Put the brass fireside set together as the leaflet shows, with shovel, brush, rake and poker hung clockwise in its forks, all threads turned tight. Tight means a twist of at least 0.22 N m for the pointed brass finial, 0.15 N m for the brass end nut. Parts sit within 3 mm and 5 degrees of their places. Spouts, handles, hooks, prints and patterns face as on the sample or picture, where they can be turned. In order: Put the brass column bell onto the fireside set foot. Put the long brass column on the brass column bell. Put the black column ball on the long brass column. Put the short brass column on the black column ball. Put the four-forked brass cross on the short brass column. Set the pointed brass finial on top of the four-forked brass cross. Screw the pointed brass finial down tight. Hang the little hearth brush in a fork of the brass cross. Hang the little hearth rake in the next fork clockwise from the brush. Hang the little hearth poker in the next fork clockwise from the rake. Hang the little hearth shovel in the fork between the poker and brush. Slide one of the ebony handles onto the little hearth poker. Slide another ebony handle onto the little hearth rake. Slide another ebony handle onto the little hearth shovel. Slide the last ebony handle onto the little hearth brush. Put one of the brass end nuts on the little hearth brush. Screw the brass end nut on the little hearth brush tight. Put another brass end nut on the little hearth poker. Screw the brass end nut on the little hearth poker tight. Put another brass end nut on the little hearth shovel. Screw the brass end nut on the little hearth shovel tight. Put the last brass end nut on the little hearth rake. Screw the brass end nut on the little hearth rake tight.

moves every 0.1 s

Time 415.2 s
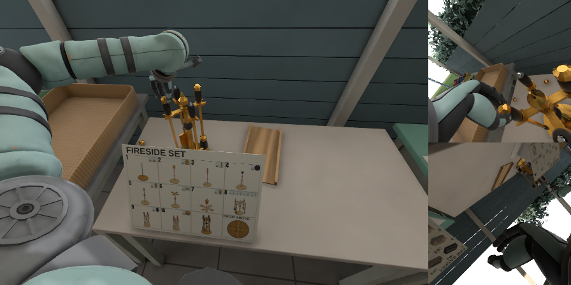C547 R650596261574502567433505574016t513525605i520554605m506553605e601583150 L459592383499600500572500431017t513476604i520447605m505446605e412541329 E532544

L499500499500503500500
L499500499500512499500
L499501499500523499500
L499501499500536499500
L500501499500546499500
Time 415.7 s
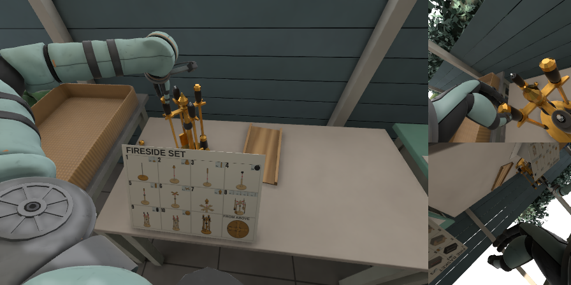C547 R650596261574502567433505574016t513525605i520554605m506553605e601583150 L459592384500600500553500415016t514475604i520447606m506446605e405540324 E532544

L500501499500550500500t499482493
L500501499500551500500
L500502499499551499500
L500501500499551499500
L499501500500549499500
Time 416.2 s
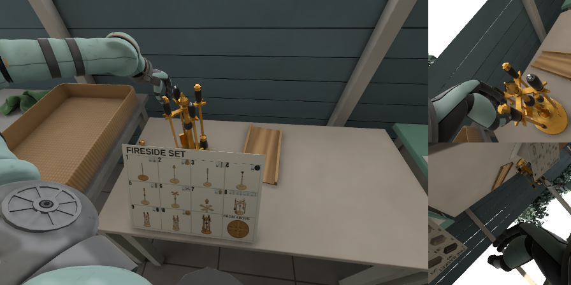C547 R650596262574501567433505574016t513525605i520554605m506553605e601583150 L459592383499600498454498411016t513475604i520447606m506446605e397533314 E532544

L499501501501548498500
L500501501501549499500
L500501501500548499500t500487497i499507498m500507498
L500501500500539499500t500496499i500502499m500502499e512516518
L500501500500528499500t500501500i500499500m500499500
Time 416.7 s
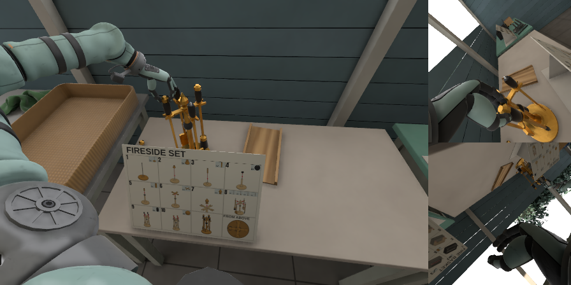C547 R650596261574501567433505574016t513525605i520554605m506553605e601583150 L459592384501600500403500476017t514476604i520447606m506446605e400539319 E532544

L500501499500515500500t500501500i500498500m500498500
L500501499500501501500t499501500i500498500m500498500
L500501499500484501500t499502500i500498500m500497500
L499501499500469500500t499506500i500492500m500494500
L499501499500457500500t499507500
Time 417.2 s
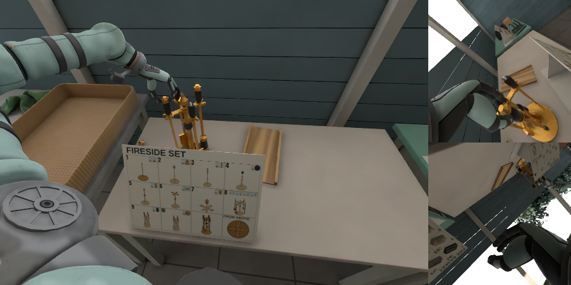C547 R650596261574502567433505574016t513525605i520554605m506553605e601583150 L459592384500600500404500472023t513479604i520444606m506443605e399537317 E532544

L499501498499451501500t500505500m500496500
L500500498500451500500t500502500
L500500499500452500500
L500500499500449500500
L500500500501446500500
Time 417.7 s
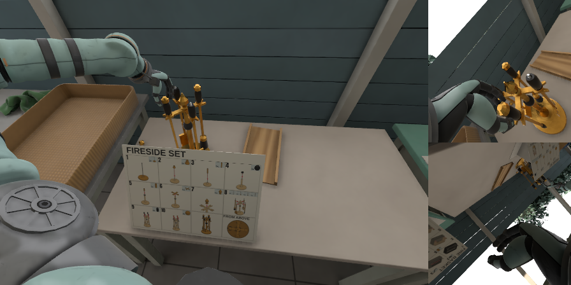C547 R650596262574501567433505574016t513525605i520554605m506553605e601583150 L459592383500600498462498408034t513484604i520437606m506438605e397533314 E532544

L499500502502450500500
L499500501501458501500
L499500500500474501500
L500500500500489501500
hold
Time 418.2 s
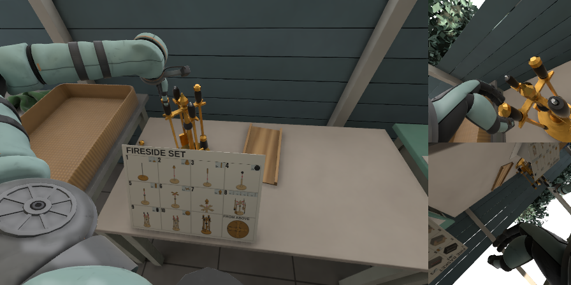C547 R650596262574502567433505574016t513525605i520554605m506553605e601583150 L459592384501600500532500405034t513484604i520437606m506438605e403539322 E532544

hold
L499502500500488500500
L499502500500478501500t500497500i500504499m500503500
L499502500500484501500t500495500i500506499m500505500
Li500506500
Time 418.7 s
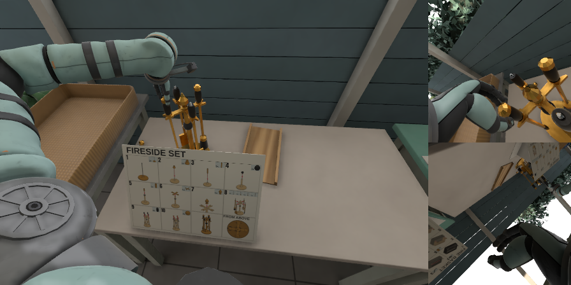C547 R650596261574502567433505574016t513525605i520554605m506553605e601583150 L459592384500600500552500414029t513482604i520441605m506440605e406541325 E532544

Lt500496500m500505500
L499500499500501500500t500497500i500504500m500505500
Lt500497500i500505500m500505500
L500501499t500496500i500505500m500505500
Lt500501500i499500500m500503500
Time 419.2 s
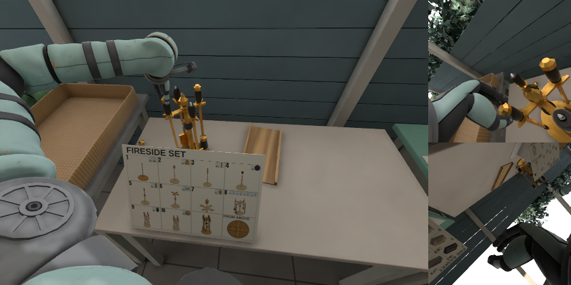C547 R650596262574501567433505574016t513525605i520554605m506553605e601583150 L459592384500600500551500414020t513478604i521446606m506447605e406541325 E532544

Lt500493499i499503499m499503499
Lt501485496i499507498m499505497
L500501499500502500500i499507498
L500500499500514500500t501487496
L500500499500527499500t501487496i499509497m500507497
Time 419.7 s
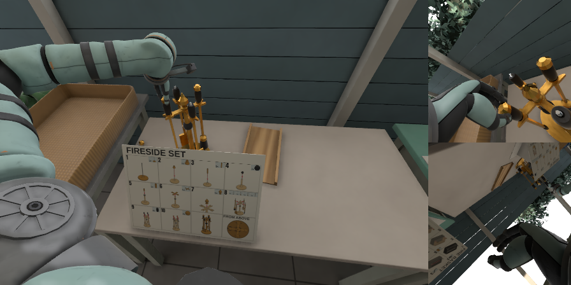C547 R650596261574502567433505574016t513525605i520554605m506553605e601583150 L459592383500600500544500410017t513476604i520446606m505448605e405540324 E532544

L500500499500533499500t501486496i499510497
L500500499501534500500t501484495i498511496m500508497
L500500499501522500500t501482494i498512496m500509497
Lt501481494
L500500499500502499500t501483495i498511497m500507497
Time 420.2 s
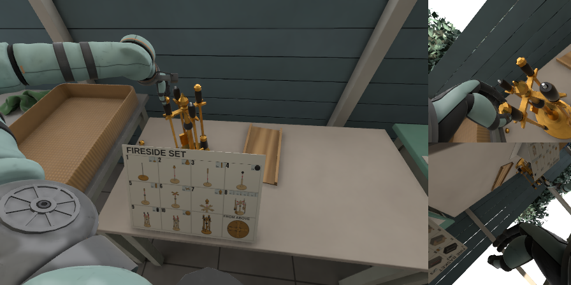C547 R650596262574501567433505574016t513525605i520554605m506553605e601583150 L459592384500600501501501400016t513476604i520447605m505449605e399536317 E532544

Lt501482494m499508497
L500500499500500500500t501481493i498512496
hold
Lt500487496i499510497m500506498
hold
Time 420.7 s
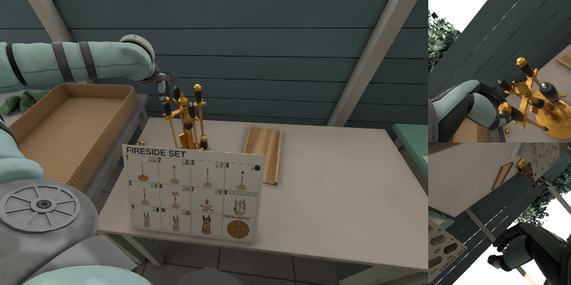C547 R650596261574502567433505574016t513525605i520554605m506553605e601583150 L459592384500600501500501400016t513476604i520446606m505448605e399536317 E532544

Li498509497
hold
L500500498
hold
hold
hold
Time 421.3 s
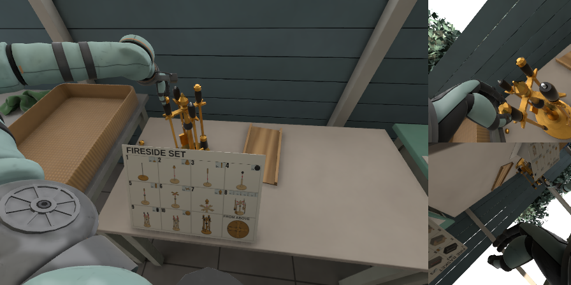C547 R650596261574502567433505574016t513525605i520554605m506553605e601583150 L459592383500600501501501400016t513476604i520446606m505448605e399536317 E532544

L500500499499512500500
L500500499499524500500t500485496i499510497m500507497
L500500499499528500500t501482494i499512496m500508496
L500499499500527500500t501479493i498513496m500509496
L500499499500517499500t501477492i498514495m500510496
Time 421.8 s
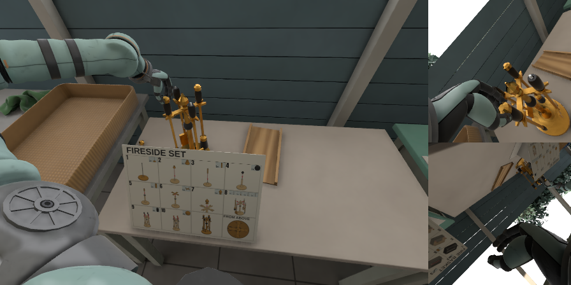C547 R650596261574501567433505574016t513525605i520554605m506553605e601583150 L459592384500600500463499407016t514476604i520446606m505449605e397533314 E532544

hold
L500500498500501500500i498515495
Lt499478492
L500500498500502500500
L500500498500510500500
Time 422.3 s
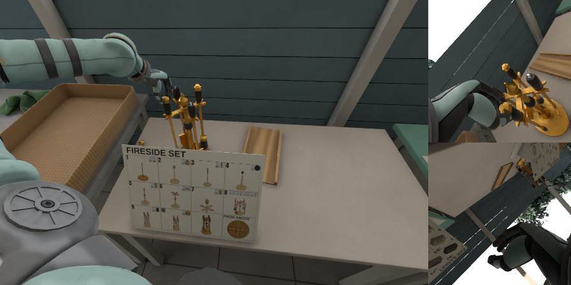C547 R650596261574502567433505574016t513525605i520554605m506553605e601583150 L459592384500600500456500410016t514476604i520446606m505449605e396532313 E532544

L500500498500518500500
L500500499500522500500
L501500499500522500500
L501500498500514500500
hold
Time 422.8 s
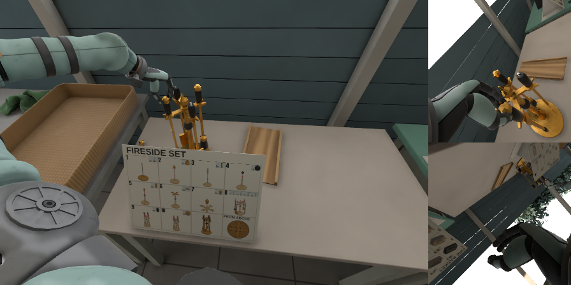C547 R650596261574502567433505574016t513525605i520554605m506553605e601583150 L459592384500600500431500428015t515476604i520446606m505450605e396533313 E532544

Lt497477491m500508496
L500499498500501500500
hold
Lt496478491
L501500498500503501500
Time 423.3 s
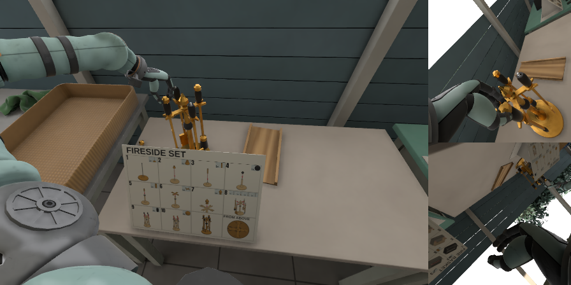C547 R650596261574502567433505574016t513525605i520554605m506553605e601583150 L459592384501600500430500429015t515476604i520446606m505450605e396533313 E532544

L501500498500513501500
L501500498500522500500
L501499498500517500500t495478491
L501499498500507500500
hold
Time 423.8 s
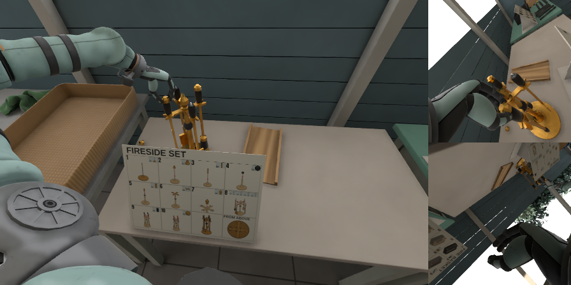C547 R650596261574502567433505574016t513525605i520554605m506553605e602583150 L459592384501600499416500446015t515475604i520446606m504450605e397535315 E532544

hold
Lt494479492
L500499498500502500500
L500499498500507500500
L501499497500512501500t493479491e503501504
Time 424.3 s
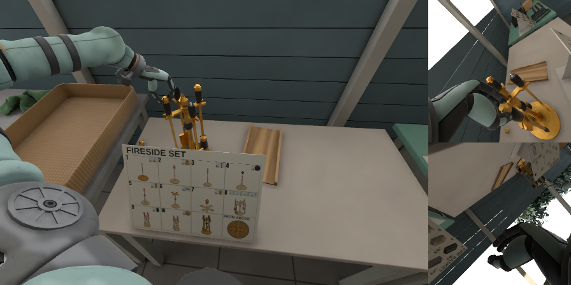C547 R650596261574502567433505574016t513525605i520554605m506553605e601583150 L459592384501600499413500451015t515475604i520446606m504450605e397536315 E532544

L501499497500509501500
L501499497500504500500
hold
Lt492479492i498515494
L501499498500499501500t491480493i498514495m501507497
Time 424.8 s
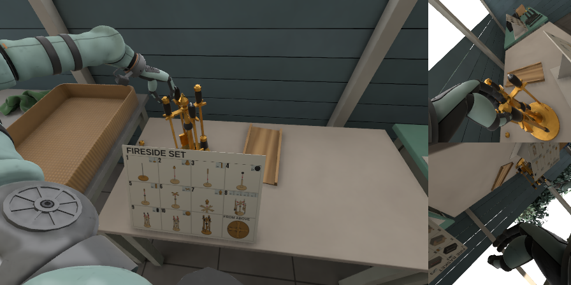C547 R650596262574502567433505574016t513525605i520554605m506553605e601584150 L459592384501600499410500456015t514476604i520446606m504450605e398536316 E532544

L501499498500491501500t492483494i498513496m501506497
L500499497500484500500t495487496i499509497m501504498
L500499497501489500500t500495498i499503499m500502499
Lt503500500i500499500m499500500
L501500498500499500500t502501500i499499500m499500500
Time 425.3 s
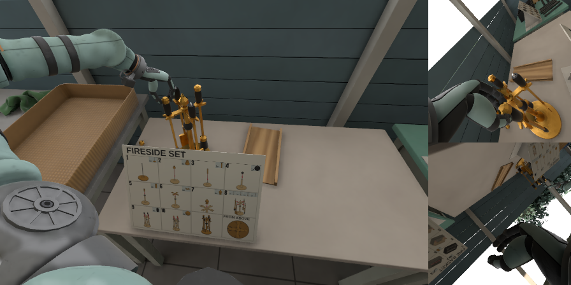C547 R650596262574501567433505574016t513525605i520554605m506553605e601584150 L459592384501600500419500442018t513478604i521445606m504448605e397534314 E532544

Lt501501500i500498500m500498500
Lt500502500i500498500m500497500
Lt500505500i500494500m500492500
Lt500507500i499493500m501489500
Lt499505500m501492500
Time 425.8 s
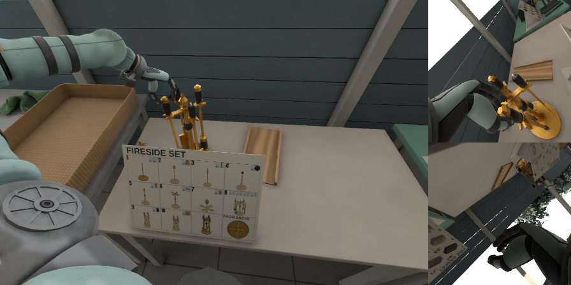C547 R650597262574501567433505574016t513525605i520554605m506553605e601584150 L459592384501600500419500441029t514482604i520439606m504441605e397534315 E532544

Lt499502500i500498499
Lm501500500
hold
hold
hold
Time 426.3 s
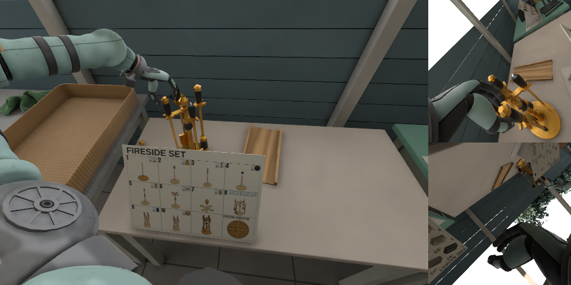C547 R650597262574501567433505574016t513525605i520554605m506553605e601584150 L459592384501600500419500441034t513484604i520437605m505438605e397534315 E532544

hold
hold
L499501500
hold
L499501500
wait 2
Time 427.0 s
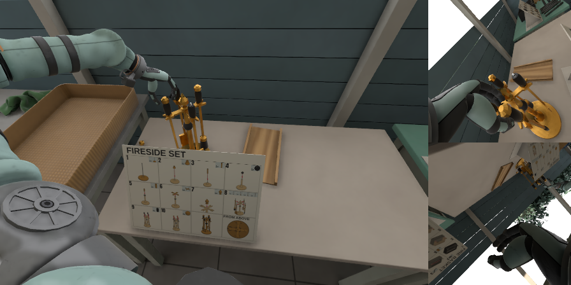C547 R650597262574501567433505574016t513525605i520554605m506553605e601584150 L459592384501600500419500441034t513484604i520437605m505438605e397534315 E532544

L500501500500488501500
L499501500500478501500t500497500i500502500m500503500
L500500499501485500500t500495500i500504500m500505500
Lm500505500
L499501500500500500500t500496500i500504500m500505500
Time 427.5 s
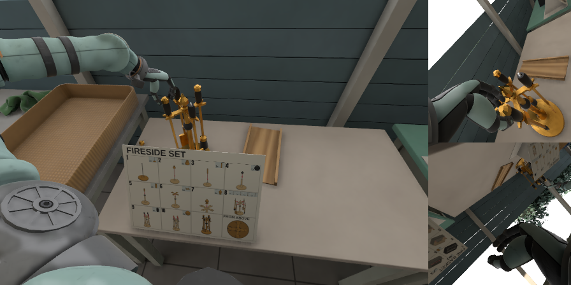C547 R650597262574501567433505574016t513525605i520554605m506553605e601584151 L459592384500600500433500426027t513480604i520440605m505442605e396533314 E532544

Lt500496500i500504500m500505500
Li500504500m500505500
Lt500501500i500504500m500505500
Li500504500m500501500
Li500502500
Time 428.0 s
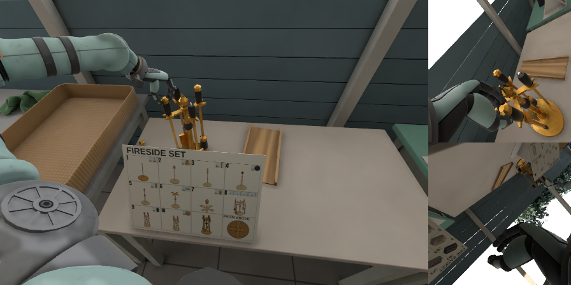C547 R650597262574501567433505574016t513525605i520554605m506553605e601584150 L459592384500600500432500426021t513480605i521446605m505447606e396533313 E532544

Lt500493499i499500500m500503499
Lt501489498i499503499m500505498
L501499499500496500500t500491498i499503499
L501498499500490500500t500491498i499504499m500505498
L502498500500488500500i499505499
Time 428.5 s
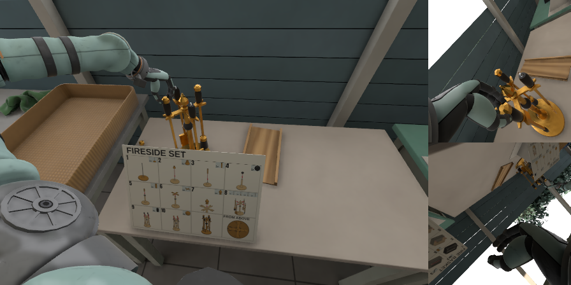C547 R650596262574501567433505574016t513525605i520554605m506553605e601584150 L459592384500600500438500422018t513477604i520446605m506448605e397533313 E532544

L502499500500489500500t501490497i499505498m499506497
L501500499500493500500t501488497i499506498m499507497
hold
L500501499
L500502499t500492498i500504499m500504498
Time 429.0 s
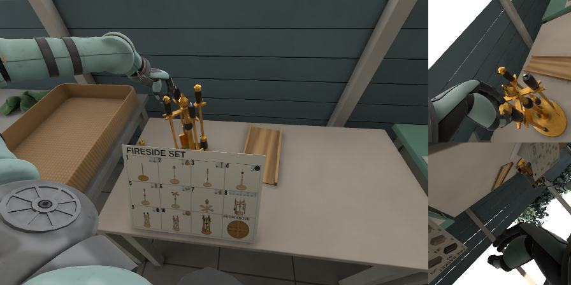C547 R650596262574502567433505574016t513525605i520554605m506553605e601584150 L460592384500600500447499415017t513477604i520446605m505449605e397533314 E532544

hold
hold
Lm500504499
hold
Lt500496499i500502499m500502499
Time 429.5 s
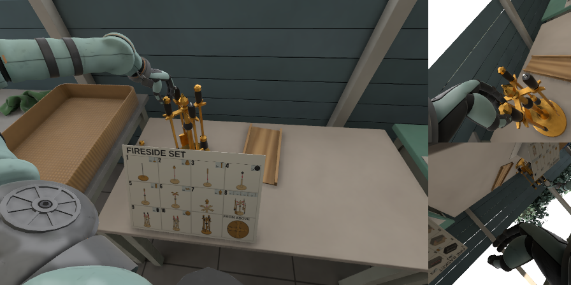C547 R650597262574501567433505574016t513525605i520554605m506553605e601584150 L460592384500600500446499416017t512477604i520446605m505448605e397533314 E532544

Lt500501500i500499500m500500499
Lm500499500
Lt500501500i500498500m500498500
Lt500502500i500498500m500498500
Lt500503500i500496500m500497500
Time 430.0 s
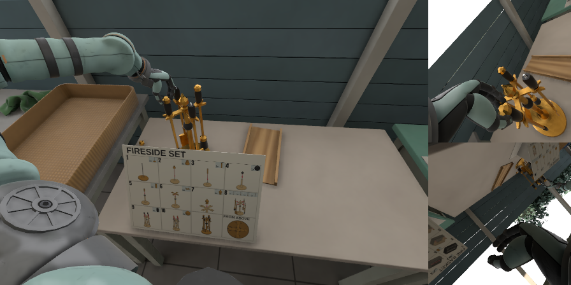C547 R650597262574501567433505574016t513525605i520554605m506553605e601584150 L460592384500600500446499416023t512480604i520443605m505446605e397533314 E532544

Lt500506500i500494500m500491500
Lm500492500
Lt500502500
hold
hold
L500499500t501500500i500499500
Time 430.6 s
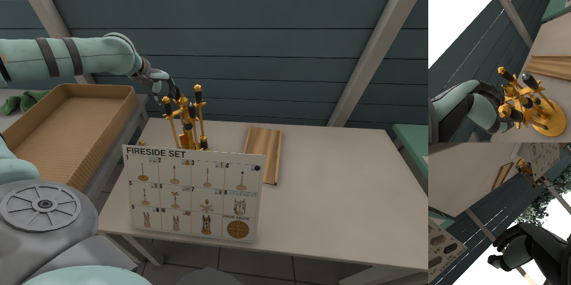C547 R650597262574501567433505574016t513525605i520554605m506553605e601584150 L460592384500600500446499416034t512484604i520438605m505437605e397533314 E532544

L500491500t501506500i500494500m501494500
L500481499i500493500
L499473499
L499470499m500498500
L500469500
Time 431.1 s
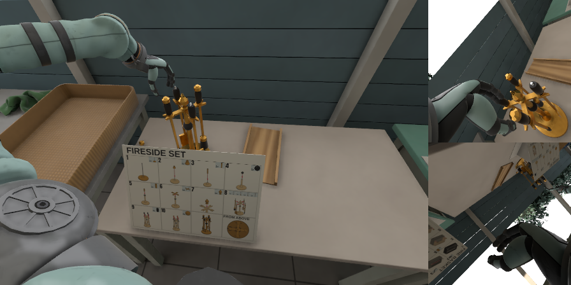C547 R650597262574501567433505574016t513525605i520554605m506553605e601584151 L460581384500600500446500416045t513489604i520431605m506431605e396530312 E532544

L500470500
L500474499
L499480499
L500490499
hold
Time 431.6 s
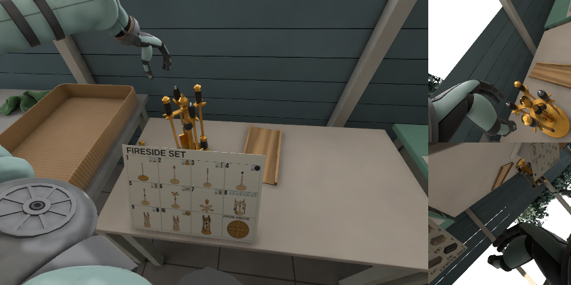C547 R650597262574501567433505574016t513525605i520554605m506553605e601584150 L459569384500600500446499416046t513490604i520431605m506431605e396529312 E532544

L500501500
hold
hold
L500501503501500500500
L501501511503500501500
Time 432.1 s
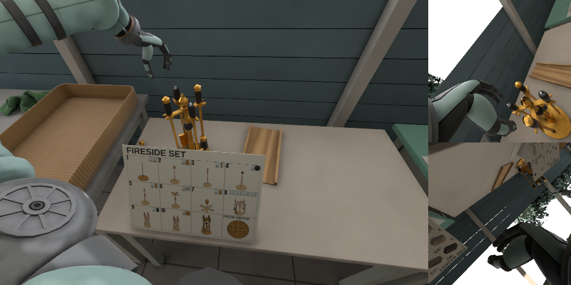C547 R650596262574501567433505574016t513525605i520554605m506553605e601584151 L460569386500600501446500416046t513490604i520431605m506431605e397529312 E532544

L501501522505498501500
L500504532507496501500e509521518
L494509539507493500500e510533521
L481518543506488499500e509543520
Re500499500 L465529543505483497500e506549513
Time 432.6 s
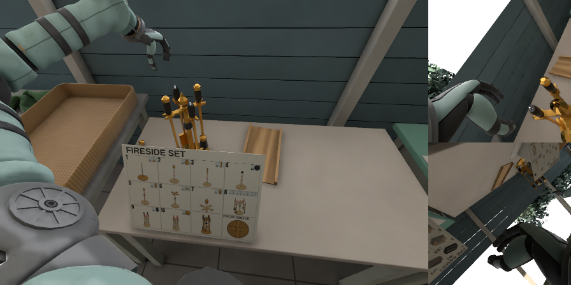C547 R649596261574502567433505574016t513525605i520554605m506553605e601583150 L457572403499600510456508411046t513490604i520431605m506431605e401543321 E532544

L446542537502478496500e502553505
L430554525498475497500e499555497
L421561511495473498500e496550490
L423560498494475500500e494541486
L436550491494480501500e495531486
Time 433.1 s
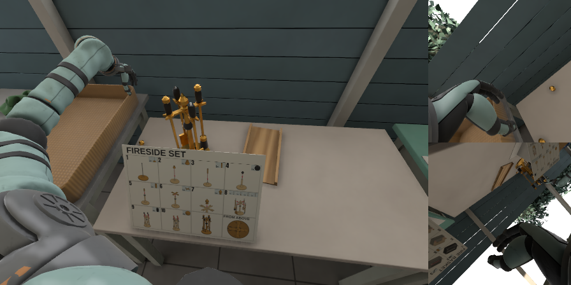C547 R650596262574501568433505574016t513525605i520554605m506553605e601583150 L418602414501600503502503400046t513490604i520431605m506431605e401569319 E532544

L457534490496486501500e496520489
L479517493498493501500
hold
hold
hold
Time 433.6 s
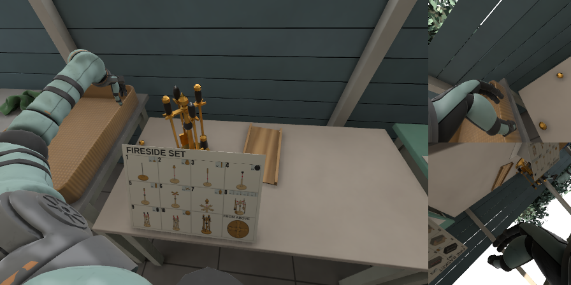C547 R650596261574501567433505574016t513525605i520554605m506553605e601583150 L410608411500600500511500401046t513490604i520431605m506431605e400575316 E532544

hold
hold
L500500500
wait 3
B498503496
B494510487
B488520475
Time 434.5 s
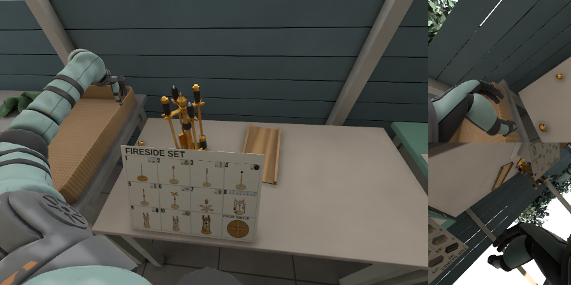C547 R649597262574502567433505574016t513525605i520554605m506553605e600583150 L409608412500600500511500401046t513490604i520431605m506431605e398574316 E532544

B483530464
B478538453
B474545445
B471550438
B470555433
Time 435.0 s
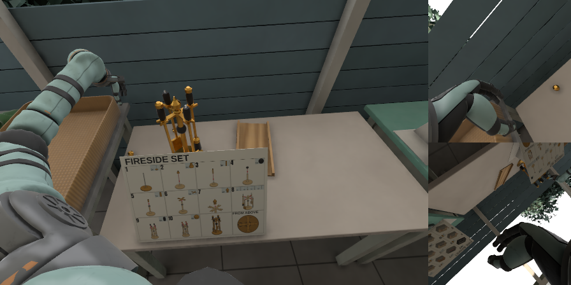C547 R650596262574501567433505574016t513525605i520554605m506553605e601583151 L410608412500600500511500401046t513490604i520431605m506431605e400574317 E532544

B470557430
B469558429
B469556430
B470553434
B473549440
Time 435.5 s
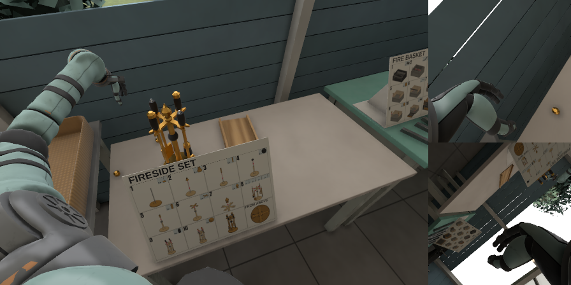C547 R650596262574501567433505574016t513525605i520554605m506553605e602583151 L410608412500600500511500401046t513490604i520431605m506431605e400575317 E532544

B476543447
B480535456
B484527467
L503499499 B490517478
B495508490
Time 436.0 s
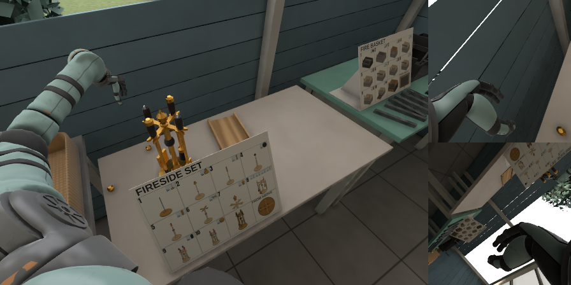C547 R650596261574501567433506574016t513525605i520554605m506553605e603583150 L411609412500600500511500401046t513490604i520431605m506431605e401574317 E532544

hold
hold
hold
hold
hold
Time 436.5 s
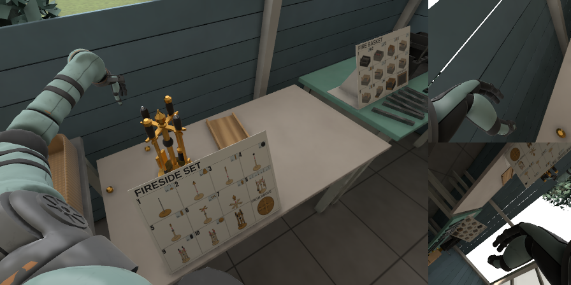C547 R649596262574502567433505574016t513525605i520554605m506553605e601583150 L410608412500600500511500401046t513490604i520431605m506431605e399574317 E532544

hold
hold
L497517499
L493535499
L494545498
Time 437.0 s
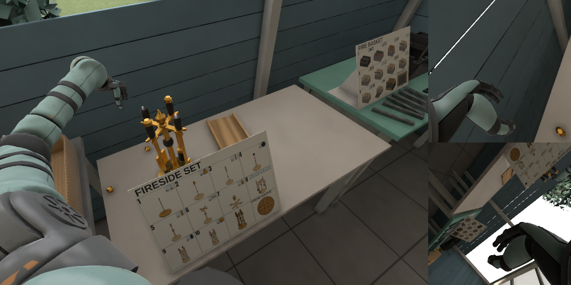C547 R650596262574502567433505574016t513525605i520554605m506553605e601583150 L409613412500600500511500401046t513490604i520431605m506431605e400578316 E532544

L497551496
L503553493
L508552491
L513551490
L517548489
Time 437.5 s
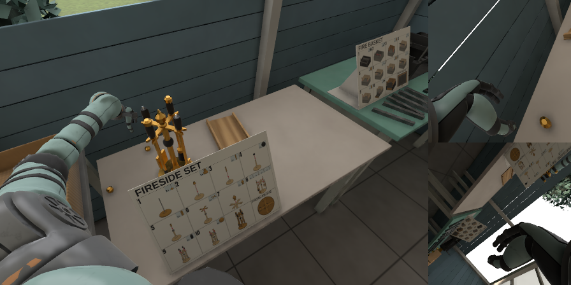C547 R650596261574501567433505574016t513525605i520554605m506553605e601583150 L411643408500600500511500401046t513490604i520431605m506431605e405590313 E532544

L518540488
L516531490
L510520494
L504510498
L500505499
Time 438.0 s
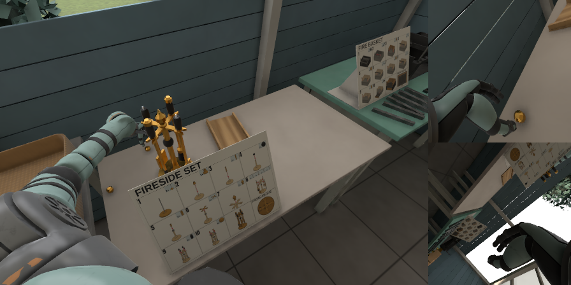C547 R650596261574501567433505574016t513525605i520554605m506553605e601583150 L418658404500600500511500401046t513490604i520431605m506431605e409597310 E532544

hold
hold
hold
L500510500500499500500t500494500i500505500m500505500
L500519500
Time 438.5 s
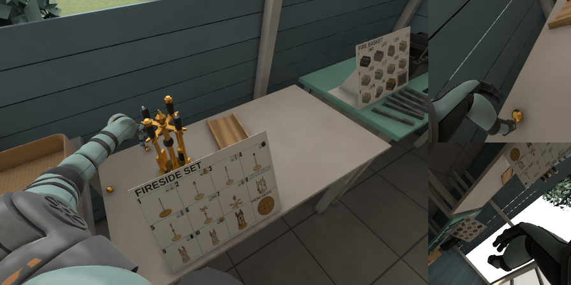C547 R650596262574501567433505574016t513525605i520554605m506553605e601583150 L418661404500600500512500401041t513487604i520433605m505434605e410598311 E532544

L499523500i500505500m500505500
L500523500t500499500i499500500m500501500
L500521500t500495499i499502500m500502499
L500518500t499499500i500502500m500502500
L499511500t500497500i500502500
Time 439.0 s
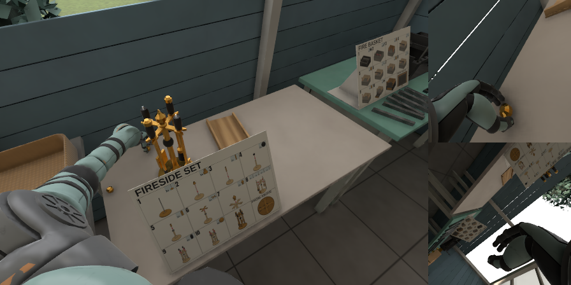C547 R650596261574502567433505574016t513525605i520554605m506553605e601583150 L418672404500600500512500401032t513482604i520437605m505438605e416601313 E532544

Lt500492499i500504500m500505500
Lt500499500i500501500m500501500
Lt500500501i500501500m500502500
Lt500498500i500504500m500504500
Lt500497500
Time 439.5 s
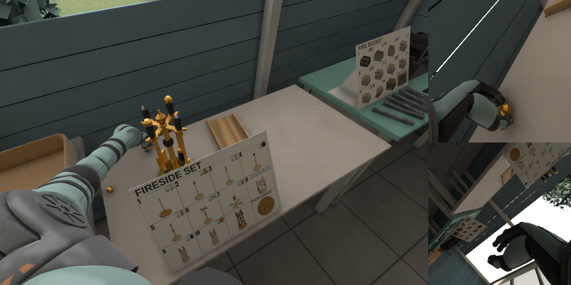C547 R650596261574501567433505574016t513525605i520554605m506553605e601583150 L418672404500600500512500401026t513480604i520440605m505441605e417601313 E532544

Lt500496500m500504500
Lt500496500i500504500m500504500
Lt500501500i500504500m500499500
Li500504500m500499500
Lt500496499i500500499m500502499
Lt501488497i500502499m500506498
